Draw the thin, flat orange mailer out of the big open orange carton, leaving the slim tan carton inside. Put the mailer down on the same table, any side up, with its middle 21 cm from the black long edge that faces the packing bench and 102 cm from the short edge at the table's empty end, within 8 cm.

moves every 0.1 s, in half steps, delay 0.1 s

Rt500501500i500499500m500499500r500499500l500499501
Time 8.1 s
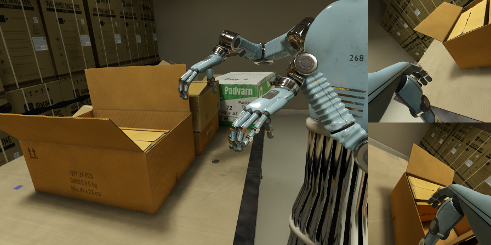C519 R511549485500600500410500457108t516523626i525655627m507655627r489656622l472656603e596524554 L542570411500600500590500543108t516477626i525345627m507345627r489344622l472344603e614577388

R495502493498504502500t500503501i500498501r500497500l500498502 L503502492500506500500
R486508484494510503500t500509502i500493503m500496501r500494500l500497503 L507506479500516500500
R480510477492516503500t500504500i500495500m500495500 L511512466500524498500
R476512475491520505500r500496500 L514514458502528498500
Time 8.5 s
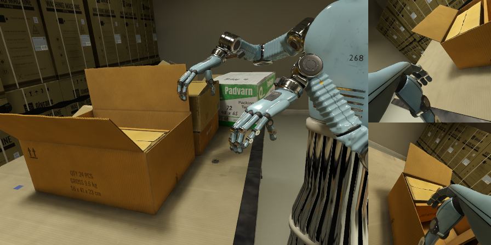C519 R508551482498600497407497464104t516529628i525649629m507651628r489650622l472653606e592525553 L544572407501600500595500533108t516477626i525345627m507345627r489344622l472344603e618579382

R471514480489522506500t500501500i500499498m500496499r500496500l500496500 L516516455502532498500
R467514485489522506500t500503501i500496499m500495500r500496500l500495500 L516514455500534500500
R466514487487524506500t500507500i500495500m500495500r500495500l500496499 L515514453500534500500
R464514489487528506500i500495500m500495500r500495500l500496499 L515516453500534498500
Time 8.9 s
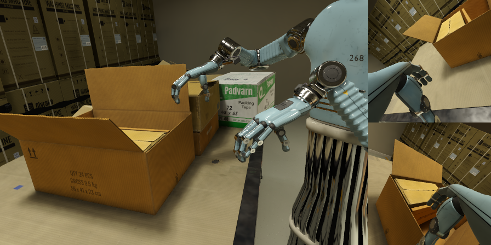C519 R500554478493599488402491481097t516532628i525645627m506645627r489645622l472647606e586532549 L547575397502600500600498507108t516477626i525345627m507345627r489344622l472344603e630579368

R460514492487530506500i500495500m500495500r500495500l500495500 L515516453502534498500
R459512494485532506500t500502500i500495500m500495500r500495500l500496500 L515516453502534498500
R459512498485532506500t500507499i500495500m500495500r500495500l500496500 L517516453500536498500
R460512502487532506500t500501499i500498500m500499500r500495500l500496500 L518516455500536498500
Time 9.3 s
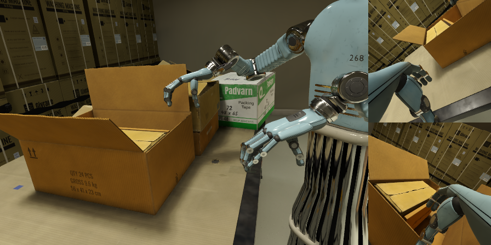C519 R491557477485597480401486507086t516537628i525639627m506639627r489638622l472641606e579542542 L550579387503600499598496480108t516477626i525345627m507345627r489344622l472344603e641574352

R462510504486532504500t500505501i500494501m500497501r500496500l500496500 L516516455500534498500
R464508503486532504500t500505500i500495500m500495500r500496500l500497500 L516518455500534498500
R464508503486534504500t500507500i500495500r500496500l500497500 L516516455500534498500
R466508503486534504500t500503500i500496500m500495500r500496500l500497500 L516516455502534498500
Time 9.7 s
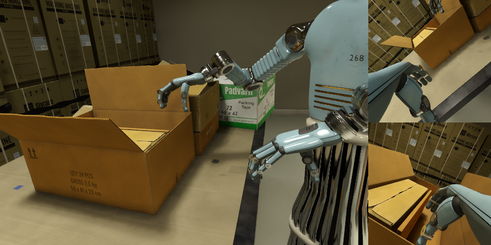C519 R482559477476594474407485533075t516543628i525633627m506634627r489633622l472636606e572551532 L554582377504600497589495455108t516477626i525345627m507345627r489344622l472344603e649565340

R466508505486532502500t500504500i500496500m500495500r500497500l500496500e467524456 L515516453500534498500
R466508505488532502500t500504500i500496500m500495500r500497500l500496500e465520457 L515516453500534498500
R466508505488534504500t500504500i500496500m500495500r500497500l500497500e467520452 L516514455500534498500
R466508505486534504500t500504500i500496500m500496500r500496500l500497500 L516514455498534498500
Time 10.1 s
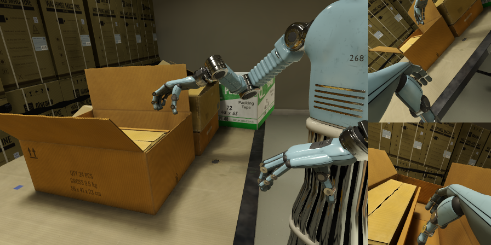C519 R474561478467590472418488557064t516547628i525628627m506628627r489629622l472631606e565557522 L557586367505600496574494433108t516477626i525345627m507345627r489344622l472344603e651558333

R466508505486534502500t500504500i500496500m500496500r500496500l500497500 L516514459498532500500
R466508505488532502500t500504500i500497500m500497500r500496500l500496500 L515514463500528498500
R466508505488532502500t500505500i500497500m500497500r500497500l500497500 L510510470500522498500
R466510505488534502500t500504500i500497500m500497500r500497500l500497500 L507508477498518500500
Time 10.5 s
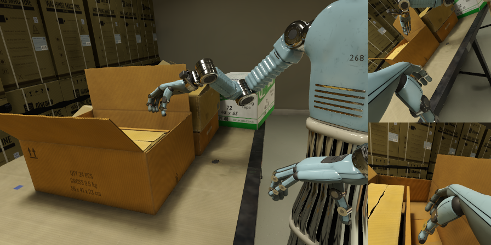C519 R465563479458587473438495578054t516553628i525623627m506623627r489624622l472626606e558560510 L560589358504600495556494418108t516477626i525345627m507345627r489344622l472344603e649554329

R468510503488534502500t500504500i500497500m500497500r500497500l500497500 L506506485498512500500
R470508502486534502500t500502500m500499500r500496500l500497500
R472508502486534502500t500507500i500495500m500497500
R472508502488534502500t500504499i500497500m500496500r500497500l500497500e467488452
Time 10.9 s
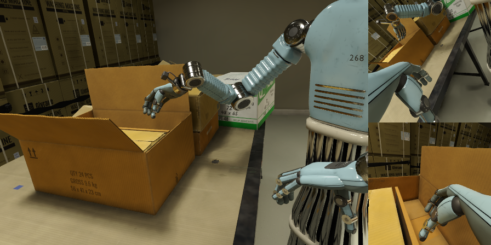C519 R458565480450583476461503592044t516559628i525618627m506620627r489620622l472623606e551560498 L561589357503600494553493416108t516477626i525345627m507345627r489344622l472344603e648554329

R476506500490534501500t500503499l500498500
R479504497490534499500t500503500i500496500l500498500
R481502497488534500500t500508499i500493499m500496499
R485500496488534500500t500501500i500499500m500499500r500499500
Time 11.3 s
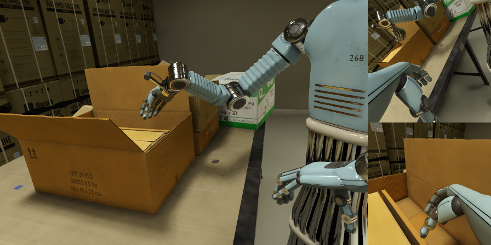C519 R454565480445582482483510598036t517563627i525614627m506617627r489618622l472621606e544556486 L561589357503600494553493416108t516477626i525345627m507345627r489344622l472344603e648554329

R489498496490534499500l500499500
R492498497490534499500t500498500m500500501r500498500
R491500495488534502500t500499500r500499500
R491500495488532502500
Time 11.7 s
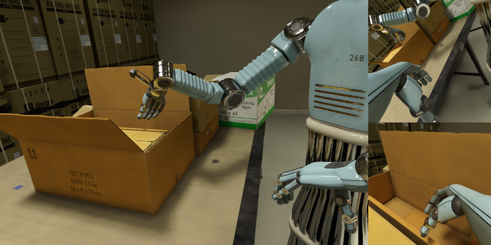C519 R451565479442581490509519598037t517562627i525616627m506616628r489617622l472620606e537549476 L561589357503600494553493416108t516477626i525345627m507345627r489344622l472344603e648554329

R493502495490532499500
R493506497492530499500
R490512499494524501500
R488516500496518501500
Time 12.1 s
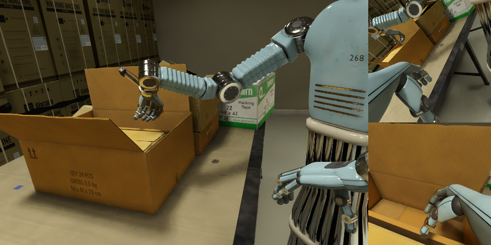C519 R449568479440580498531525591037t516562627i525616627m506616628r489617622l472620606e533541467 L561589357503600494553493416108t516477626i525345627m507345627r489344622l472344603e648554329

R492512501498512500500
hold
hold
R502500502500500500500
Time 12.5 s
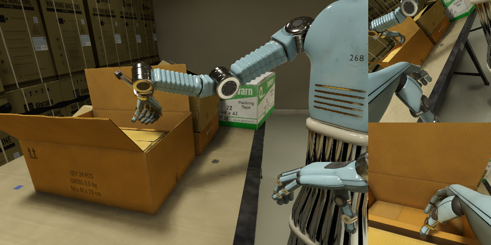C519 R448569479440580500535526590037t516562627i525616627m506616628r489617622l472620606e531538465 L561589357503600494553493416108t516477626i525345627m507345627r489344622l472344603e648554329

hold
R500510500
R500526502
R501536504500502500500
R501538504
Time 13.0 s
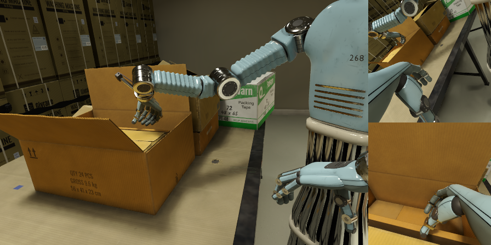C519 R448574479440580501536526590037t516562627i525616627m506616628r489617622l472620606e532539465 L561589357503600494553493416108t516477626i525345627m507345627r489344622l472344603e648554329

R503532504
R505526507t500501500i500499500m500499500r500499500l500499500
R506522511l500498500
R507528517t499506499i500497499m500498499r500496500l500496500
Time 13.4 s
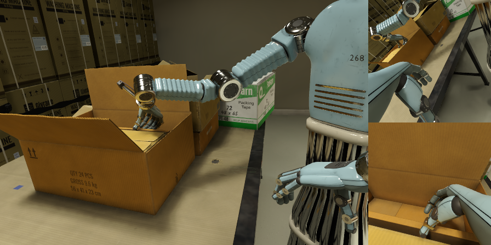C519 R449578480439579500535527590038t518561627i525615627m506615628r489616622l472619606e533541466 L561589356503600494553493416108t516477626i525345627m507345627r489344622l472344603e648554329

R507534521t498510499i500495499m500497499
R507540523t498515498i499492499m500496499r500495500l500496500
R505546523m500496500
R503552520t497515498i500494500m500495500r500496500l500495500
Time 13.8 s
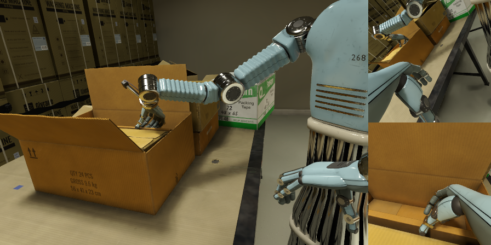C519 R450578484437578499535529589027t520567627i524608626m506611627r489611622l472615606e535546470 L562589356503600494553493416108t516477626i525345627m507345627r489344622l472344603e648554329

R500556516t496510498i500496500m500495500 L492500501500500498500
R496560513t496510498i500494500m500495500r500494500l500493500
R492558503t495507499i500494499m500496499r500494500
R489554494
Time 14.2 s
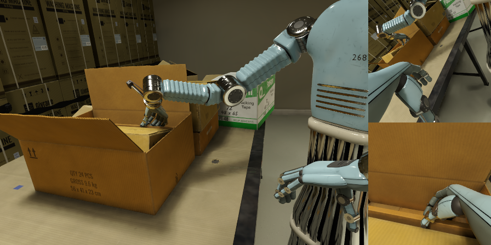C519 R453580489437577501535528589010t522580624i524606627m506607627r489606622l472608606e537548473 L562589357503600494553493416108t516477626i525345627m507345627r489344622l472344603e648554329

R484552488t495504499m500496499r500498499l501498500
R484554486r500498499
Rt494503499
hold
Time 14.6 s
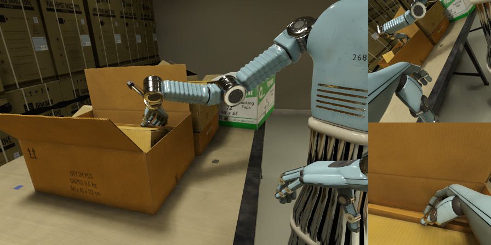C519 R452580490437577502535527590009t524582625i525608627m506607627r489606622l473605606e537548472 L562589357503600494553493416108t516477626i525345627m507345627r489344622l472344603e648553329

hold
hold
hold
hold
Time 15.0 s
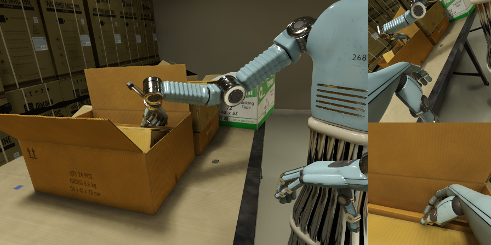C519 R452580490437577502535526590008t524583625i525608627m506607627r489606622l473605606e537548472 L562589357503600494553493416108t516477626i525345627m507345627r489344622l472344603e648553328

L490504499
hold
hold
R490544487497498492500
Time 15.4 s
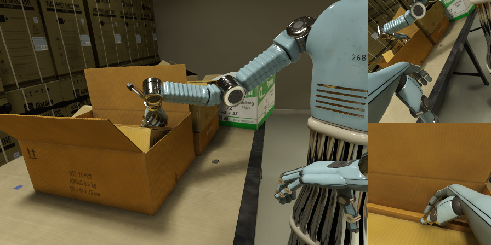C519 R452581490437578502536526590008t524583625i525609627m506607627r489606622l473605606e537548472 L562589357503600494553493416108t516477626i525345627m507345627r489344622l472344603e648554329

R493536493492498497500
R496526499486500502500t496501500i499492499m500496499r500499500
R496518499487500506500t498501500i500498500m500499500e511514517
R495512495489502508500t500501499i500502500m500501500r500501500l500501500 L494500501
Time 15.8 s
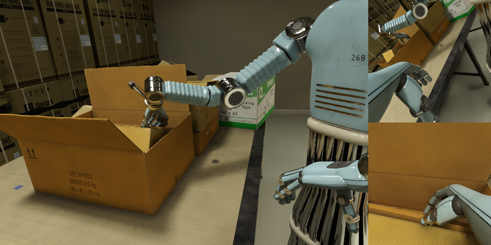C519 R452581490433574497534535587010t524581626i525608627m506607627r489606622l473605606e539551475 L561589356504600494554493416108t516477626i525345627m507345627r489344622l472344603e648554329

R495506495491502505500t500497499i500503500m500502500r500502500l500502500
R495504493494502503500t500503499i500496500m500496500r500496500l500497500
R493500493496502503500t500502497i500498500m500497500r500497500l500498500
R493500491t500502500i500504500m500503500r500503500l500504500
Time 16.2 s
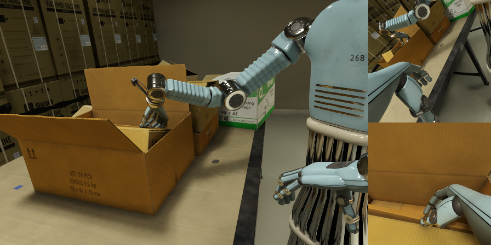C519 R451580488430571494533540585010t525581625i525607627m506607627r489606623l473604606e539552475 L561589356504600494553493416108t516477626i525345627m507345627r489344622l472344603e648553329

R492500489t496486500i500509500m500510500r500508500l500508500
R494500487t494490500i500503500m500506500r500508500l500510500
R494500485t493487499i500505500m500507500r500510500l500512500
R493502483t493496499i500502500m500502500r500504500l500507500
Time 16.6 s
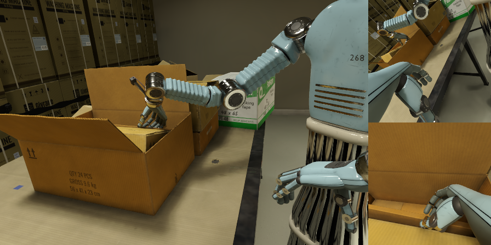C519 R450579486429570494534541585026t522572625i525614627m506615627r489614623l473614607e538550474 L561589357504600494553493416108t516477626i525345627m507345627r489344622l472344603e648553329

R495502481t493492500i500506500m500505500r500506500l500508500
R493496481t498496502i500501500m500501500r500501500l500502500
R493496483498498498500t500490504i500506500m500505500r500505500l500505499
R494498487497498496500t501497502i500499500m500498500r500498500l500498499
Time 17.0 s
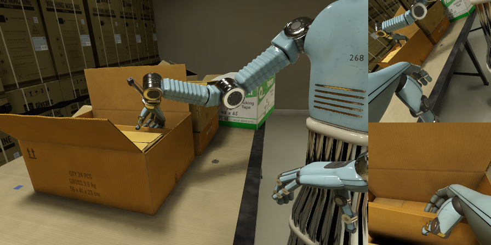C519 R449579482430571493534541585042t515561628i525619627m506619627r489621623l472623606e537548471 L561589356504600494553493416108t516477626i525345627m507345627r489344622l472344603e648553329

R496496488t501494500i500505500m500505500r500505500l500505500
R497496490t501504498i500496500m500497500r500496500l500497500
R497496494498500500500t500494500i500506500m500506500r500505500l500506500
R497492494496498499500t500494500m500505500r500505500
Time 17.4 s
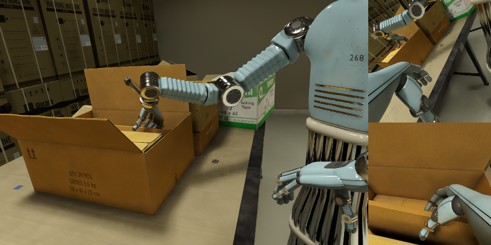C519 R448579480431572493534541585045t516559628i525620627m506620628r489621623l472623606e536546469 L561589356504600494553493416108t516477626i525345627m507345627r489344622l472344603e648553329

R500492498492498499500l500506500
R500494500492498499500
R500498500494498499500
R500498500
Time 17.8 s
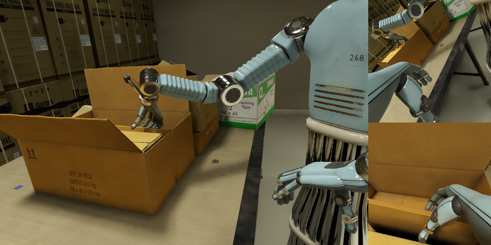C519 R447577479432572488533545583058t516552628i525626627m506626628r489627623l472630606e535546470 L561589357504600494553493416108t516477626i525345627m507345627r489344622l472344603e648553329

hold
hold
R500504502502500500500t500502500i500499500m500499500r500498500l500497500
R500506502504500497500t500505500i499496500m500498500r500495500l500495500
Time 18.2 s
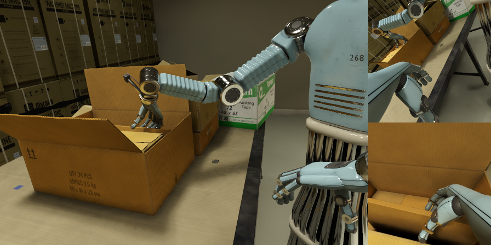C519 R447578479432572488533545583057t516552628i525626627m506626628r489626623l472629606e535546470 L561589356504600494553493416108t516477626i525345627m507345627r489344622l472344603e648553329

R500508502506500497500t500501500i500499500m500499500
R500510502508500497500t500505500i500496500m500498500r500495500l500495500
R502512502508502497500i500495500m500495500
R502512502507502495500i500495500r500495500l500495500
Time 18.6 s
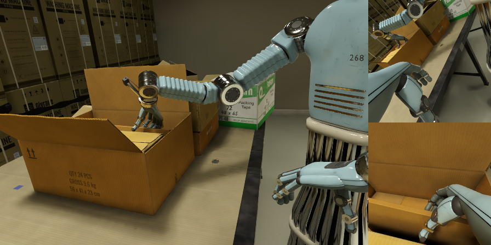C519 R448580480434574492534540585048t516558628i525621627m506623628r489620623l472623606e535545469 L561589356504600494553493416108t516477626i525345627m507345627r489344622l472344603e648553329

R500512502507500495500t500503499i500495500m500495500
R498510502507500495500t500503499i500495500m500495500r500495500l500495500
R500510502507500495500t500504499i500495500m500495500
R500510502507500495500t500505499i500495500m500495500r500495500l500495500
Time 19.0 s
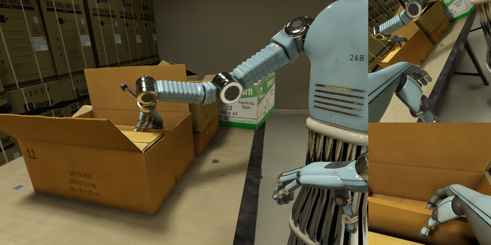C519 R448583480437577496536533587037t516562627i525614627m506616628r489615623l472617606e534543467 L561589356504600494553493416108t516477626i525345627m507345627r489344622l472344603e648553329

R500512502508502497500t500505499i500496500m500495500
R500510502508502497500t500502500i500499500m500499500r500495500l500495500
R502508502507500495500t500506499i500495499m500497499
R502508502507500495500t500504502i500495500m500495500r500495500l500495500
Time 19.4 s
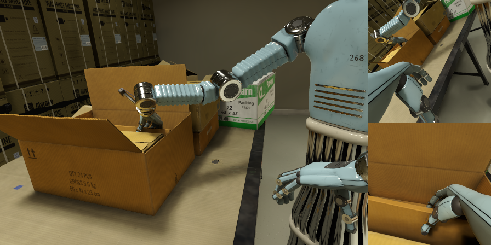C519 R448585481440580502538526589025t516569626i525609627m506611627r489609623l472611606e533540465 L561589356504600494553493416108t516477626i525345627m507345627r489344622l472344603e648553329

R501506504506500497500t500505500i500495500m500495500
R501502504504500497500m500495500
R503500504t500502500m500500499
Rt500506499i499496499m500499499r500496500l500497500
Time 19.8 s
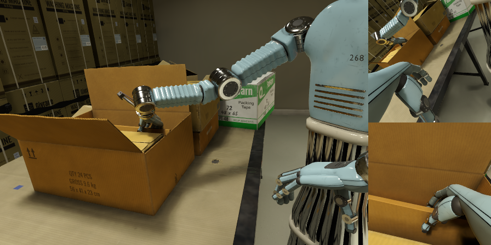C519 R448586482441581504538523589017t517573627i525606627m506607627r489606623l472608606e532538464 L561589356504600494553493416108t516477626i525345627m507345627r489344622l472344603e648553329

Rt500511497i499492498m500498499
Rt500510497
Rt501508497i499493499m500497500r500497499l500498500
Rt501508495
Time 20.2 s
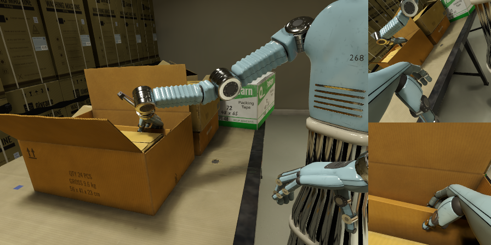C519 R448586482441581504538523589011t516577627i524604626m506605626r489604623l472605606e532539464 L561589356504600494553493416108t516477626i525345627m507345627r489344622l472344603e648553329

Ri499493499
Rt501511495i499490499m500496500l500497500
hold
hold
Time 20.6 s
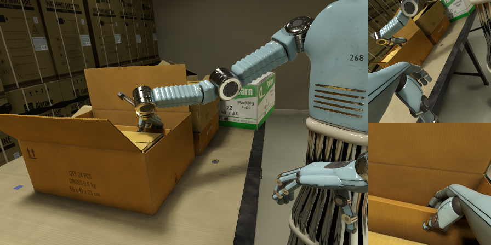C519 R448586482441581504538523589010t516577626i524603627m506603627r489603622l472603606e532539464 L561589357504600494553493416108t516477626i525345627m507345627r489344622l472344603e648553329

R498484498508500503500i499491498m500497499
R496466499519498503500
R496454499524494500500m500497499l500499500
R496448503528490500500
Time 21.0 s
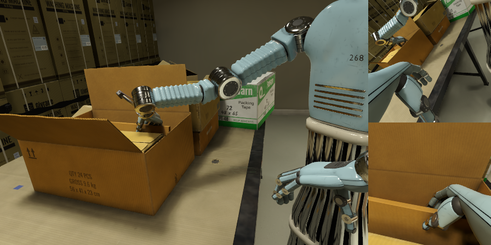C519 R447580482440579512536513592010t516577626i524602627m507603627r489602622l472602606e532537462 L561589356504600494553493416108t516477626i525345627m507345627r489344622l472344603e648553329

R497436508533488503500
R498424512533488507500
R501410510524488513500
R507400509517488518500
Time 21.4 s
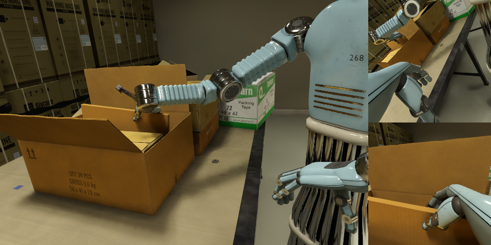C519 R447563484435573523527494596010t516577626i524602627m507603627r489602622l472602606e533542466 L561589356504600494553493416108t516477626i525345627m507345627r489344622l472344603e648553329

R511400508509488521500
R511406506505488521500e512522527
R511418506503490520500e513522504
R509436505503494518500e513520492
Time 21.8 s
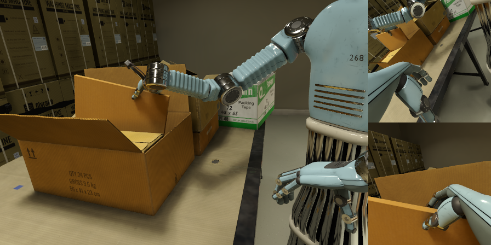C519 R448542486423561520519493598010t516577626i524602627m507603627r489602622l472602606e536547472 L561589357504600494553493416108t516477626i525345627m507345627r489344622l472344603e648553329

R507464505502498512500e507510493
R502488502e502504498
Re500500498
hold
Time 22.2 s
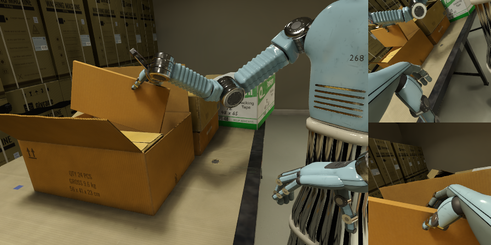C519 R449537486421558519519493598010t516577626i524602627m507603627r489602622l472602606e537548472 L561589357504600494553493416108t516477626i525345627m507345627r489344622l472344603e648554329

hold
Lt518488503i501491496m500496500r500499500
Lt548461495i501480490m500479497r499490497l499498498
Lt561431473i503466478m499457486r497473489l494493493
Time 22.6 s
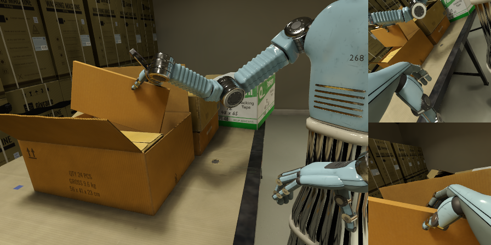C519 R449537486420557519519493598010t516577626i524602627m507603627r489602622l472602606e537548471 L561589356504600494553493416108t540463629i526334623m507336627r488341622l472344603e648553329

Lt538415447i503462465m498451473r494464480l489486485
Lt493422441m498464470r494469477l486483479
Rt502511496m500496499l500499500 Lt477453462i501489484r495482482l489487480
Lm500494490r498492489
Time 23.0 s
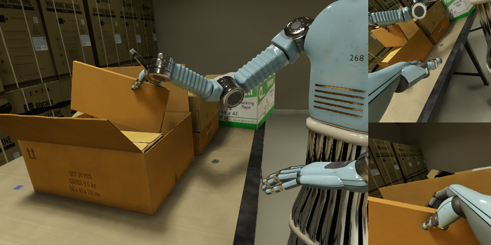C519 R449538486420557519519493598010t516576626i524602627m507603627r489602622l472602606e537548471 L561589357504600494553493416059t568366565i529297589m505284595r482300597l458328584e648554329

Lt492495496i500499498m500498496r499494492
R502496500500498502500 Lt494497498l498496493
R513482490501492506500e512516496 Lr500497497
R525468478499486510500e523530489 Ll499496493
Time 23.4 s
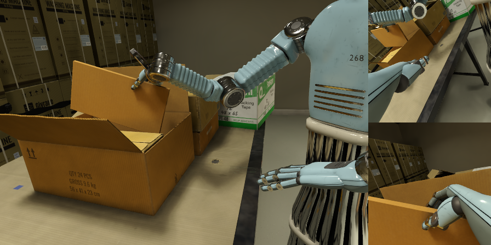C519 R450536485419556517516493598010t517576626i524602627m507602627r489602622l472601606e538549471 L561589357504600494553493416055t558360561i529296587m505282592r480294588l455325578e648553329

R535454466500480514500e533540477 Ll500498496
R543444461501476518500e539542466 Lr500499497l500499497
R550436458499472520500e535536477
R554434456499470520500
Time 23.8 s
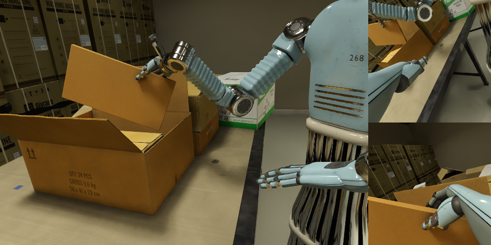C519 R459524476411546501499495600010t517576626i524602627m507602627r489602622l472601606e545558466 L561589356504600494553493416054t557360561i529296587m505282592r481294589l456324577e648554329

R555436449499470522500 Lr500499498l500499498
R557442445497470523500 Lr499498496
R560452441497470521500
R561462436497470521500e524520498
